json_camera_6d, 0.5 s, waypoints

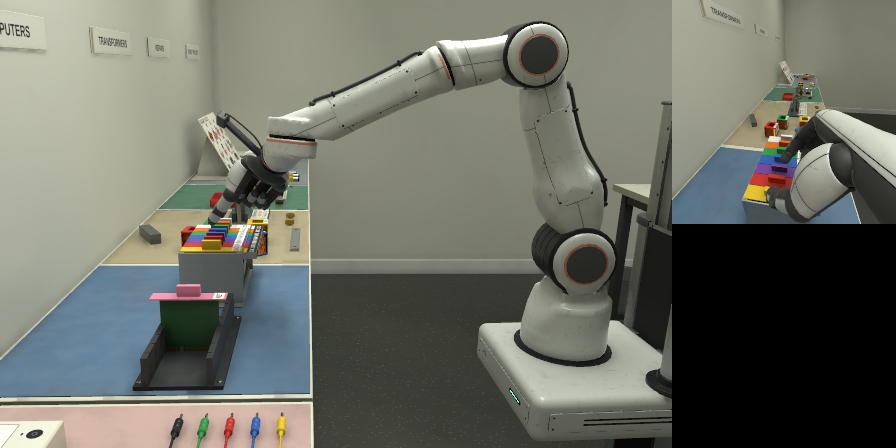R -237 -29 1204, -61 71 35, 8 -39 92, 26, tips 22 34 177, 21 100 177, 9 62 99, -14 58 89, -31 56 80. Camera 492, 2 -97 -26
{"arm": {"position": [-0.237, -0.029, 1.204], "rotation": [-0.786, -0.591, -0.180, 0.081, -0.387, 0.919], "gripper": 0.026, "thumb": [0.022, 0.034, 0.177], "index": [0.021, 0.100, 0.177], "middle": [0.009, 0.062, 0.099], "ring": [-0.014, 0.058, 0.089], "little": [-0.031, 0.056, 0.080]}}

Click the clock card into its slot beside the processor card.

{"arm": {"position": [-0.160, -0.087, 1.192], "rotation": [-0.788, -0.589, -0.179, 0.080, -0.386, 0.919], "gripper": 0.028, "thumb": [0.022, 0.032, 0.177], "index": [0.021, 0.101, 0.178], "middle": [0.008, 0.063, 0.104], "ring": [-0.014, 0.058, 0.093], "little": [-0.031, 0.056, 0.084]}}
